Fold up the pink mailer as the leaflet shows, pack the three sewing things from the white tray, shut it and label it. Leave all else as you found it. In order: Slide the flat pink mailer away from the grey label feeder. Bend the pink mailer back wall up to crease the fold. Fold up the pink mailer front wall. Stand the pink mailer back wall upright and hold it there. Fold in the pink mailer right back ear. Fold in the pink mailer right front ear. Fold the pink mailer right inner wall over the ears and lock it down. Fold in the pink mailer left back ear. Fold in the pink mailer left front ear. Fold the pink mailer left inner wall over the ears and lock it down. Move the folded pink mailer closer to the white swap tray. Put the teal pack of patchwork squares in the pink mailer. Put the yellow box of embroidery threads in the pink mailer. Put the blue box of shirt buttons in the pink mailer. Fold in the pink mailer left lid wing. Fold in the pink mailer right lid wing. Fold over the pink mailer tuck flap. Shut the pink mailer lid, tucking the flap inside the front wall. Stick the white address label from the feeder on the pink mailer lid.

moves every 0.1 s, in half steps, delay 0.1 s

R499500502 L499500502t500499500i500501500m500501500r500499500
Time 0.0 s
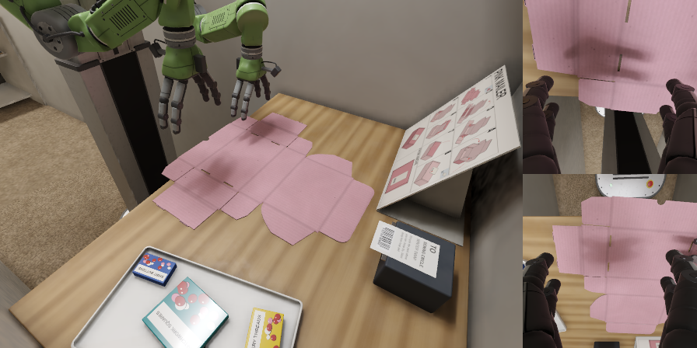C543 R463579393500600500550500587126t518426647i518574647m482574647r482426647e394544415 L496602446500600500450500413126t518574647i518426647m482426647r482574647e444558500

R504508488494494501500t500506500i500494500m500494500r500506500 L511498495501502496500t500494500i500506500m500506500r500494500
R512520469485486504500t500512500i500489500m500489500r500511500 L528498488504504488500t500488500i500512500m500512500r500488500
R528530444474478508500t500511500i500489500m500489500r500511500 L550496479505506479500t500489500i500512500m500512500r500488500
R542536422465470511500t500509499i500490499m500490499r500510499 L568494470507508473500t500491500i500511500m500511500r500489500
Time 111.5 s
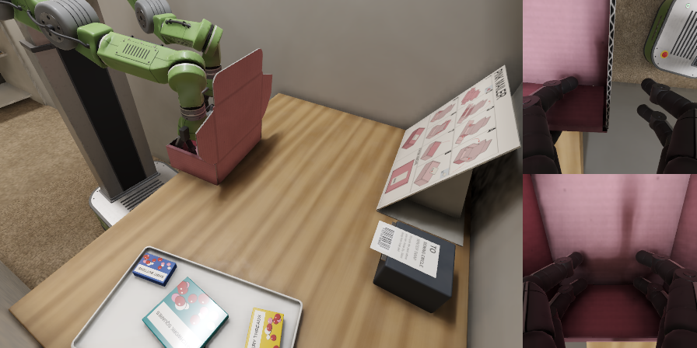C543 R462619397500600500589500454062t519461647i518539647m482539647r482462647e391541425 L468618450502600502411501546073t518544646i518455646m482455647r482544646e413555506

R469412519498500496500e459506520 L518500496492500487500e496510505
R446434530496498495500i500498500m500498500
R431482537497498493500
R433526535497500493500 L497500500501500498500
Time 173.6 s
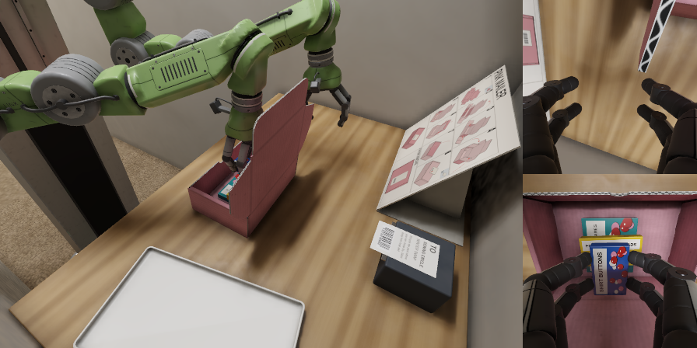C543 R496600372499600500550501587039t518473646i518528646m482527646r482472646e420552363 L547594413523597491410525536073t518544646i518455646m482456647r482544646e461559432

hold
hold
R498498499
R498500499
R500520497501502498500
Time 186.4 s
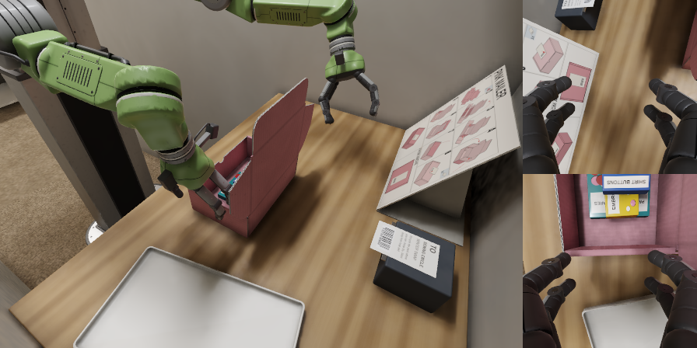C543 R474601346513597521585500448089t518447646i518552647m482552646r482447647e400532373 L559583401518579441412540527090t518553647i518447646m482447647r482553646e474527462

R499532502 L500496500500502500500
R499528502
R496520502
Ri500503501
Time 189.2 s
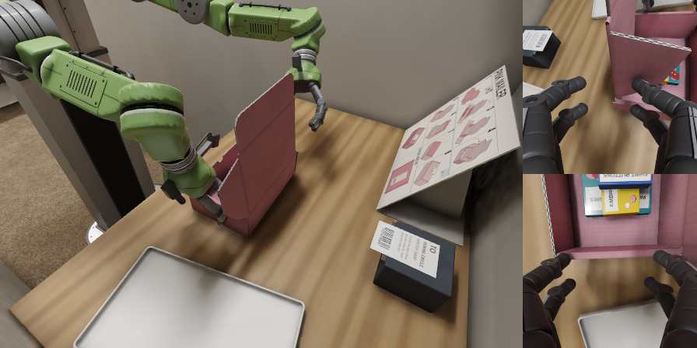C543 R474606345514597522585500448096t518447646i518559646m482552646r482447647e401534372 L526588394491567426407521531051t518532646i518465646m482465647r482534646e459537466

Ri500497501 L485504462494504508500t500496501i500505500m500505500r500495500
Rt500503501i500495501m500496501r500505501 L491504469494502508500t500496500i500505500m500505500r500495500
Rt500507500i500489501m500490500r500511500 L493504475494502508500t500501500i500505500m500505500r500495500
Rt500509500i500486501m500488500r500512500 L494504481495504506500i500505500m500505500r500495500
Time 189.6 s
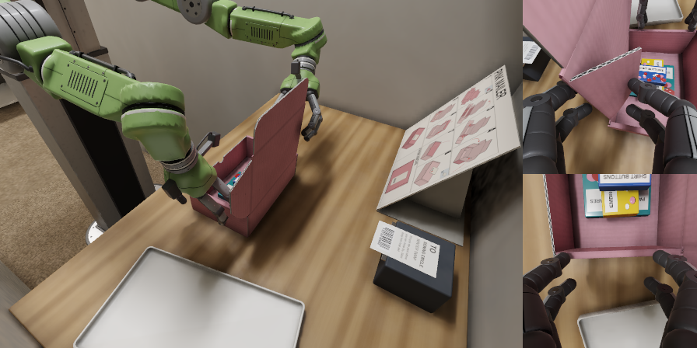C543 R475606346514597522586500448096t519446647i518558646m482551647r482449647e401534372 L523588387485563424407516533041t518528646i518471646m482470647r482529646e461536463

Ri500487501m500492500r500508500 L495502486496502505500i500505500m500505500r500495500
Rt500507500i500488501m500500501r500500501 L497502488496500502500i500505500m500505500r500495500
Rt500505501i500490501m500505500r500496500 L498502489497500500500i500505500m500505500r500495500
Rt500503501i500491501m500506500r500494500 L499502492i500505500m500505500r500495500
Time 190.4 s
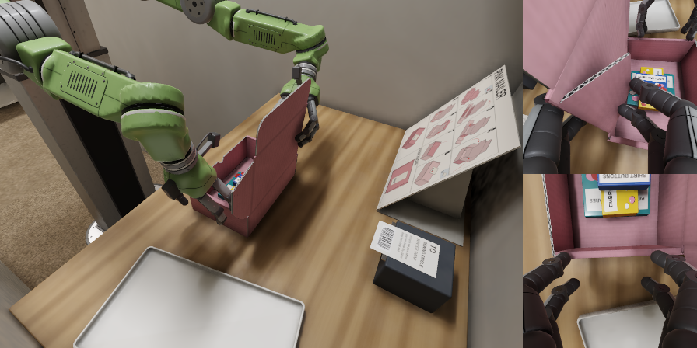C543 R475606345514597522585500448092t519447646i518556646m482549647r482451647e401534372 L522589382481560422407514534032t518530647i518482646m482482647r482518647e464535460

Rt499501500r500498500 Li500505500m500505500
Ri500496501 L501502496i500499500m500505500
Li500498500m500505500
Lm500505500
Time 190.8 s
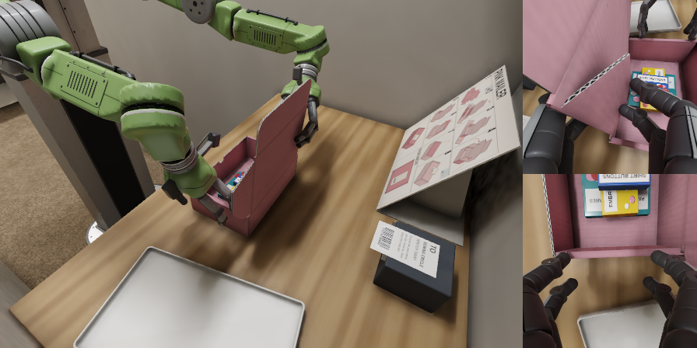C543 R475606346514597522585500448093t519447646i518556646m482551647r482449647e401534372 L522589382481560422407515534029t518530647i518485647m482488647r482520647e464535460

Lt500499500i500502500m500502499r500498500
Lt500493498i500511496m500510495r500490497
L498500499t500486497i500520492m500518491r500481493
Lt500484495i500522489m500523488r500477490
Li500515492m500518490
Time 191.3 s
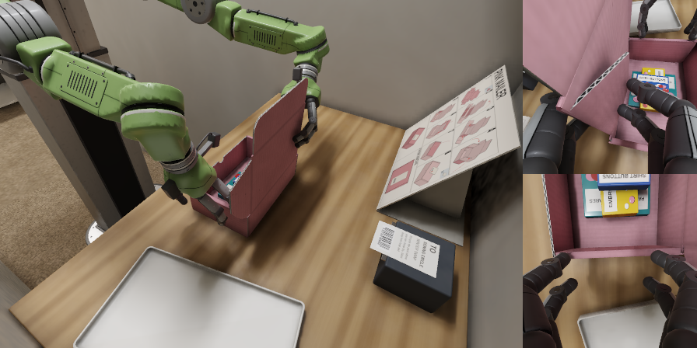C543 R475606346514597522585500448093t519447646i518556646m482551647r482449647e401534372 L522590381481560422407515534015t518524645i518492644m482493645r482516646e464535460

Lt500491497i500514494m500519491r500479491
Lt500496500i500507498m500512495r500485495
hold
Lt500496499
Lt500498499i500504498m500507497r500492497
L497500500t500500499i500501500m500501500r500500499
L496498502t500501500i500499500m500499500r500501500
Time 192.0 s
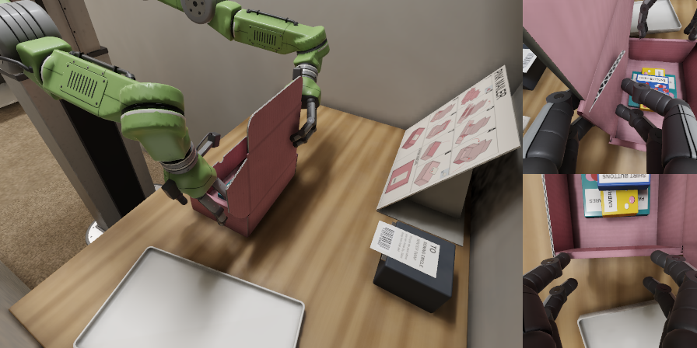C543 R475606346514597522585500448093t518447646i518556646m482551647r482449647e401534372 L522590381481560422407514534008t518519645i518496644m482495645r482514646e464535460

Lt500501500i500499500m500499500r500501500
L497498508t500502500i500498499m500498499r500502500
L498496516501500498500t500503500i500498499m500498499r500503500
L503496527504500498500t500510501i500485501m500486500r500510500
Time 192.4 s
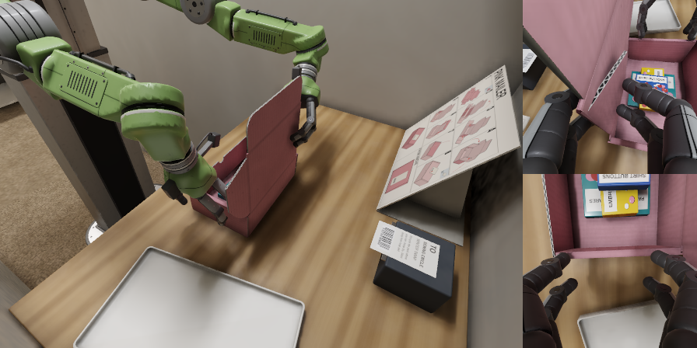C543 R475606346514597522585500448093t518447646i518556646m482551647r482449647e401534373 L522589382481560422407515534013t518522645i518493644m482492646r482517646e464535460

L511496535504500498500t500518501i500472502m500472500r500515501
L522494538506502499500t500525500i500463500m500464499r500519501
L532496538509506501500t500529499i500472501m500472500r500520501
L538498540512510504500t500524497i500485500m500486500r500515500
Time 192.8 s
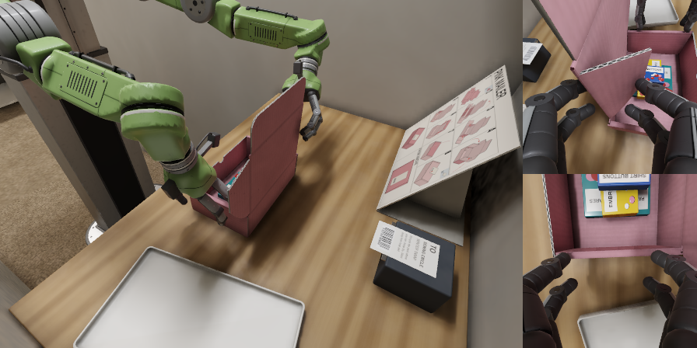C543 R475606346514597522585500448093t518447646i518556646m482551647r482449647e401534372 L525588390481563425408515535067t518546646i518462646m482462646r482534647e467533463

L536500543512512504500t500505500i500496501m500496501
Re500504503 L509504546509510504500t500493501e529494508
L463512548508508506500t500489502e479530519
Re500510503 L431518549507508507500t500491501r500501500e448542524
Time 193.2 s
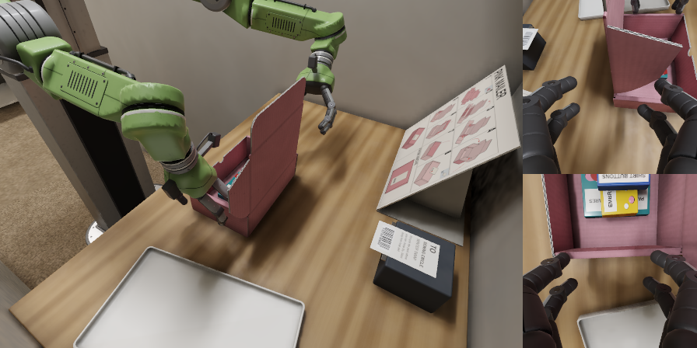C543 R475606345514597522585499448093t518446646i518555646m482551647r482449647e401534373 L530589398475567431410510542087t518557646i518454647m482454646r482545647e474529463

L422518547505510506500t500494501
L425534535505510506500t500495500
L438554514505510506500
L455558497504508505500
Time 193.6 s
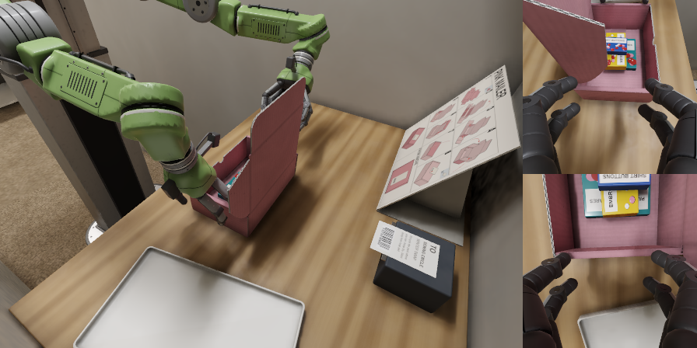C543 R475606346514597522585500448093t518447646i518556646m482551647r482449647e401535372 L515594408468569435412504548077t518547647i518454647m482454647r482546647e462537468

L475548490502506504500
L490530490
L497512493502502501500
L497502498
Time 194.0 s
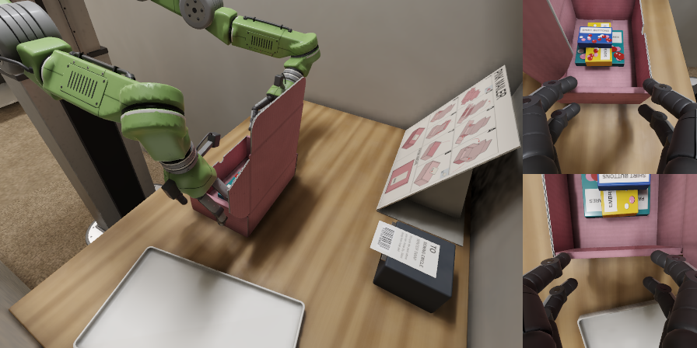C543 R475606346514597522585500448093t518447646i518556646m482551647r482449647e401534372 L509604407463569438414500552076t518546646i518454647m482454647r482546647e461540467

hold
hold
L499510502500498500500
L499522504
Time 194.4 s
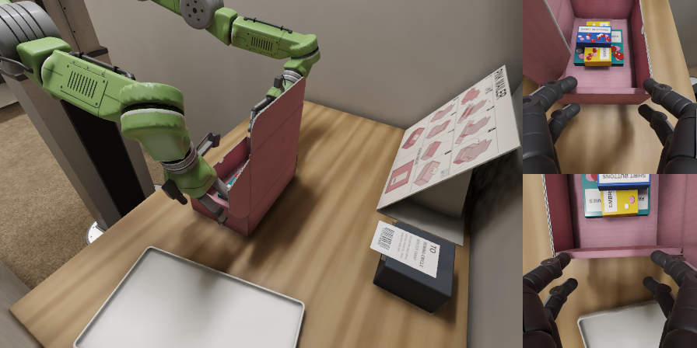C543 R475606346514597522585500448093t518447646i518556646m482551647r482449647e401534372 L509604407462570439415500552076t518546646i518454647m482454647r482546647e461540467

L498528503
R492514504 L498526499
R487498498498500499500 L496520499
R483476486497502493500
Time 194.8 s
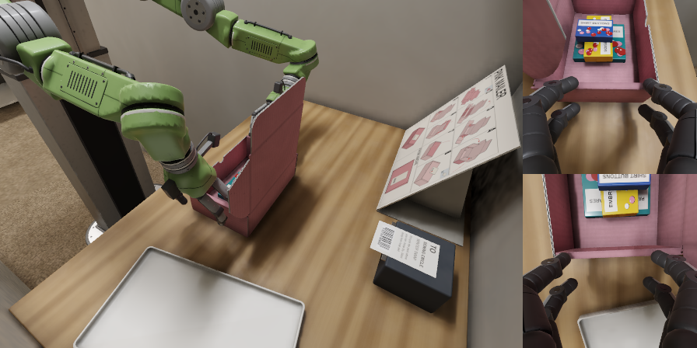C543 R474606346514597522585500448092t518448646i518556646m482551647r482449647e400535373 L509608407463569437414501551075t519547646i518456646m482454647r482546647e462541467

R484448464498504486500m500501499 L492518501i500498501
R480432446498506482500t500499500i500501500m500502499r500498499
R476434434500506480500i500501499
R481440430500506480500i500501500 Lt498499501
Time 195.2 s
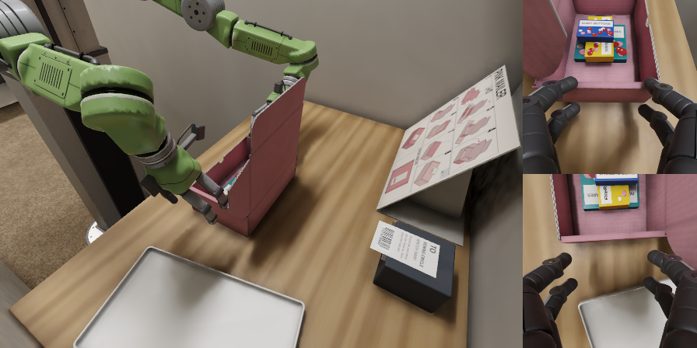C543 R471597339523595520583491445088t518448646i518552647m482551647r482449647e395534373 L509608407463568437414502551076t519547646i518455646m482454647r482546647e462541467

R502448425498506482500m500501500r500499500 Lt498499501
R527460425498506482500 Li500498501
R554476433500506480500
R571490443498508479500 Lt498499500
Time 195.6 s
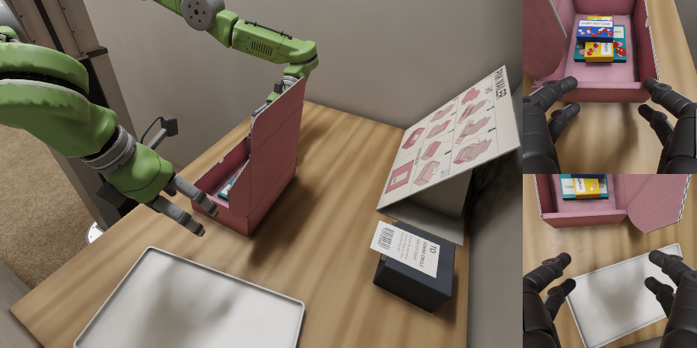C543 R473585322539590518578478441090t518447646i518553647m482553646r482447647e395530363 L509608407463568437414501551076t519547647i518455646m482454647r482546647e463541467

R579498448498508479500 Lt498498500
R581500452497506480500
R578500457498506482500 L492518501i500497501
R572498465497506483500
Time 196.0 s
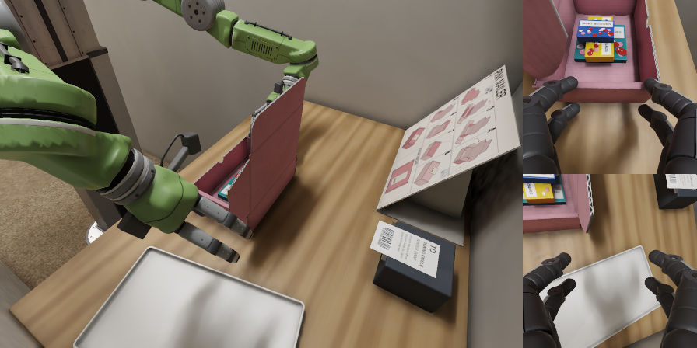C543 R487584311551585516572468438090t518447646i518553647m482553646r482447647e402528356 L509608407463568437414501551076t519547647i518455646m482454647r482546647e462541467

R558498475498506486500
R542498486498504489500 Lt498497500
R524498495
hold
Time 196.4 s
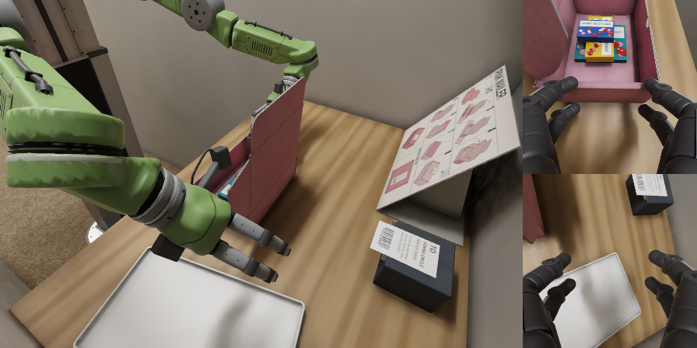C543 R500583305560579514567461436090t518447646i518553647m482553646r482447647e408525351 L509608407463568437414501551076t519547647i518455646m482454647r482546647e462541467

Li500496502
hold
Lt497497501
Li500496501
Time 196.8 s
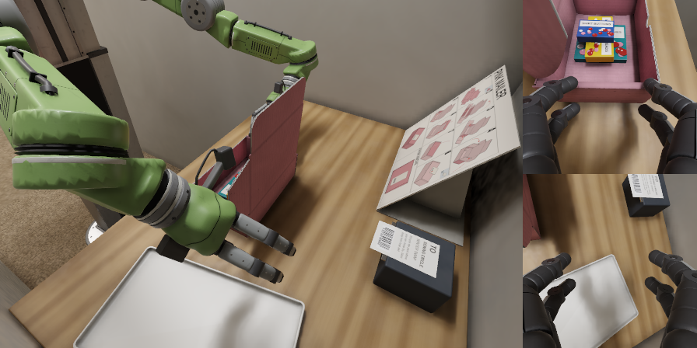C543 R501583305560579513566460436090t518447646i518553647m482553646r482447647e409525351 L509608407464568437414501551076t519547646i518455647m482454647r482546647e462541467

R503502500
R506504499 Lt498496500
Li500495500
R503502502
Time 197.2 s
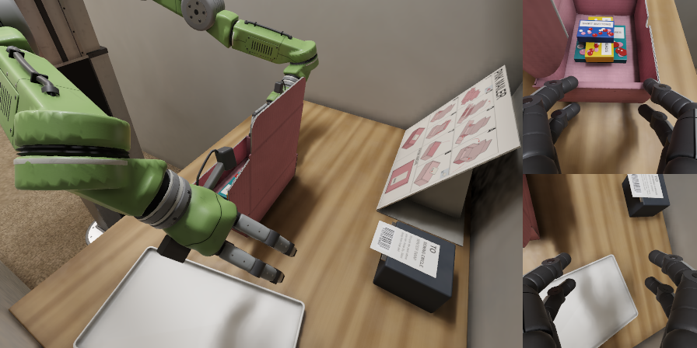C543 R501583305560579513566460436090t518447646i518553647m482553646r482447647e409524350 L509608407463568437414501551076t518546647i518455647m482454647r482546647e462541467

hold
hold
R511502523501500498500t500504500i500497500m500496500r500503500
R516504543504500498500t500505500i500495500m500494500r500505500
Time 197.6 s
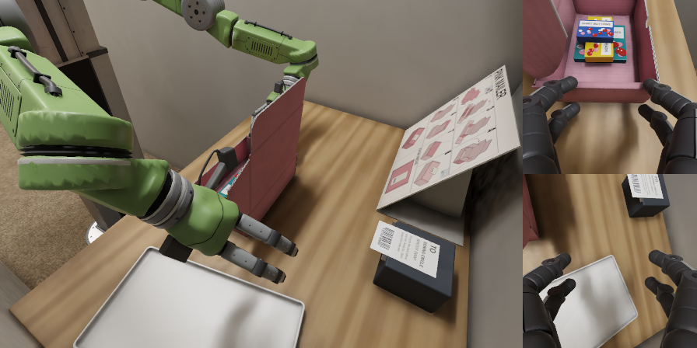C543 R501583305560579513566460436090t518447646i518553647m482553646r482447647e409524351 L509608407463568437414501551076t518546647i518454647m482454647r482546647e462541467

R495506551510498497500r500505500
R471508548512496497500i500495500m500495500r500505500
R456512544515496496500t500501500i500495500m500495500r500505500
R454512546520494497500t500501500i500495500m500495500r500505500 Lt499496500
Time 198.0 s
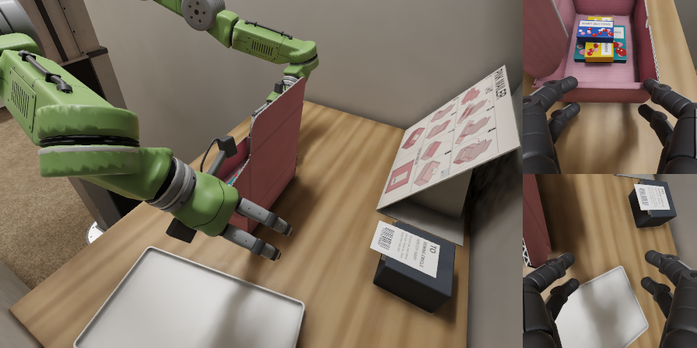C543 R500584315562576518566462435080t518452646i518549647m482547646r482452647e406529356 L509608407463568437414501551076t518546647i518454647m482454647r482546647e462541467

R460512555521494498500t501502500i500495500m500495500r500505500
R468512561521494498500t501503500i500495500m500495500r500505500
R483512564520492500500t500503500i500495500m500495500r500505500 Li500495501
R496510564519490501500t500505500i500495500m500495500r500505500
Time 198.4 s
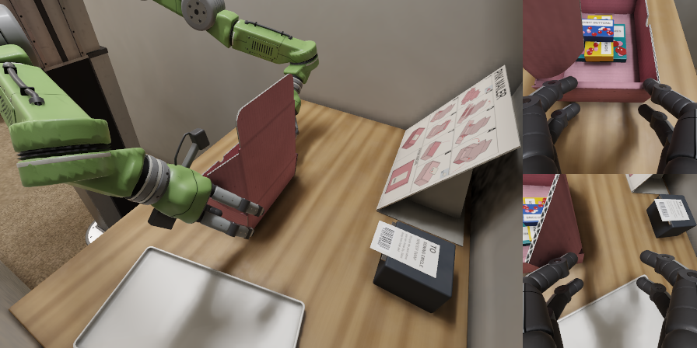C543 R491587326563572531568470433071t518456647i518543647m482541646r482458647e398534361 L509608407463568437414501551076t518546647i518454646m482454647r482546647e462541467

R510508559517492500500t500505500i500495500m500495500r500505500
R520508554517492500500t501504500i500495500m500495500r500505500
R526506543516494499500t501504500i500495500m500495500r500505500
R527506534511496498500t500504501i500495500m500495500r500505500 Li500495500
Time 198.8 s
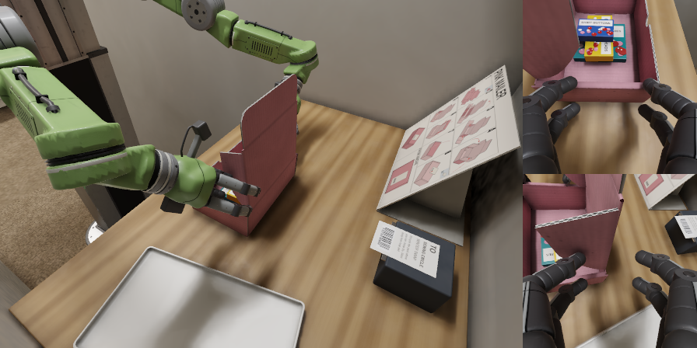C543 R492588339560567544572478434056t518465646i518537647m482536646r482463647e399534363 L509608407463568437414501551076t518546647i518454647m482454647r482546647e462541467

R526506526510496497500t500504501i500495500m500495500r500505500 Lt498497500
R520504520510496497500t500504500i500495500m500495500r500505500
R517504514508498499500t500499500i500495500m500495500r500505500
R515504511507498500500i500495500m500495500r500505500
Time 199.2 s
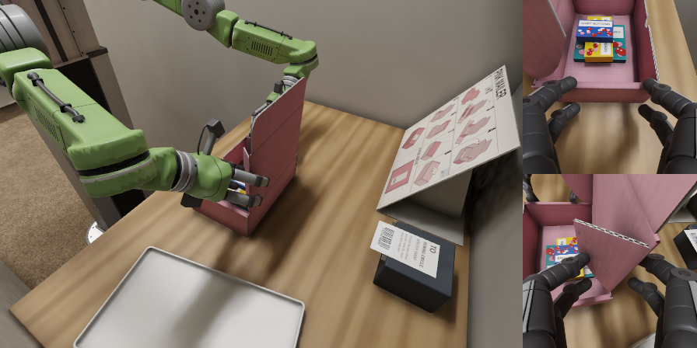C543 R497589345560562551574482435045t518470647i518531647m482530646r482469647e403534362 L509608407463568437414501551076t518546646i518454646m482454647r482546647e463541467

R511502508i500495500m500495500r500505500 Li500495501
R508502506504500498500i500495500m500495500r500505500
R508502506i500495500m500495500r500505500
R506502505i500495500m500495500r500505500
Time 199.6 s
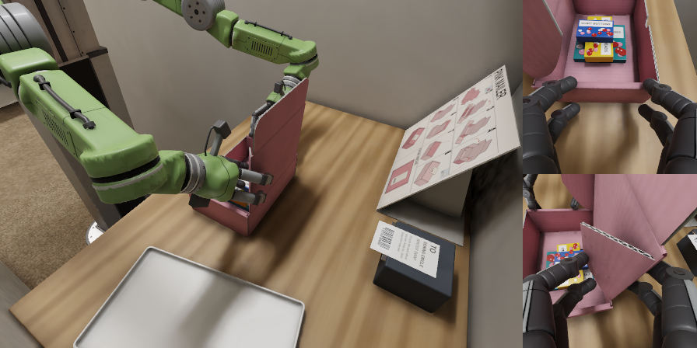C543 R499589346559560554575485435041t518468646i518526647m482524646r482475647e405533361 L509608407463568437414501551076t518546646i518454646m482454647r482546647e462541467

R506502505i500495500m500495500r500505500
R506502505i500495500m500495500r500505500
R506502502i500495500m500495500r500505500
R506502502i500495500m500495500r500502500 Lt499497500
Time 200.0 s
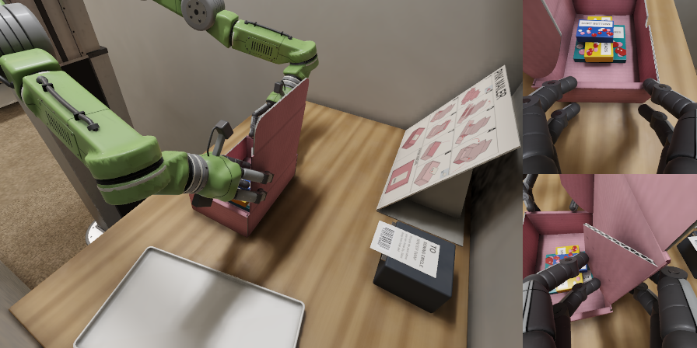C543 R500590347560559554574485435035t518468647i518520647m482518646r482481647e406533361 L509608407463568437414501551076t518546646i518454646m482454647r482546647e462541467

R507502500i500494500m500495500r500499500
Ri500494500m500495500r500499500
Ri500500499m500495500
Rm500495500 Li500495501
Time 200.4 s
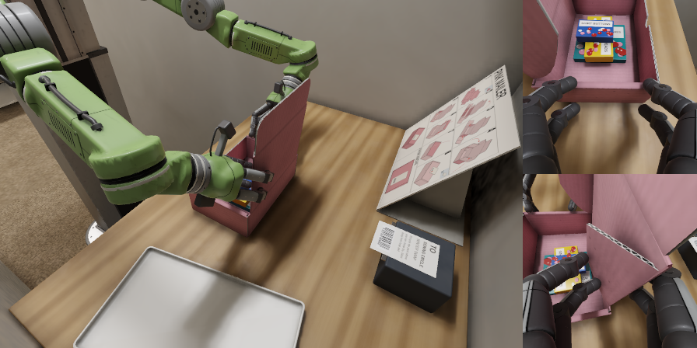C543 R501590347560559554574485435030t518468647i518514647m482513647r482480647e407533360 L509608407463568437414501551076t519546646i518454646m482454647r482546647e462541467

Rt500504499i500493498m500495498r500506498
Rt500510498i500484495m500487494r500515495
Rt500516496i500477490m500479489r500523491 Lt498498501
Rt500514496i500479490m500480489r500522490
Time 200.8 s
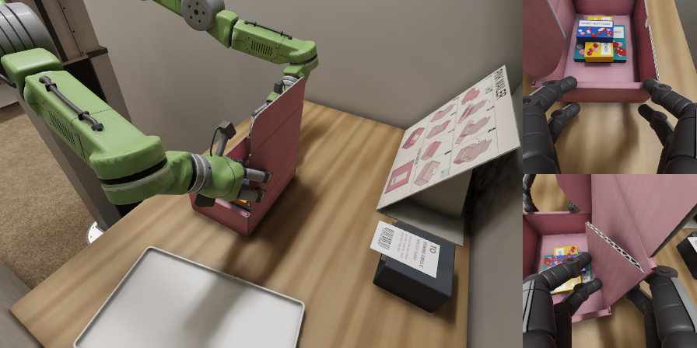C543 R501590347560559554574485435017t518474645i518507645m482507645r482484646e406533361 L509608407463568437414501551076t519546646i518454646m482454647r482546647e462541467

Rt500511497i500483492m500482491r500522491
Rr500522491
hold
Rm500483491r500522490
hold
hold
R500500497 Lt498497500
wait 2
R498500499t500504499i500492496m500491496r500512496
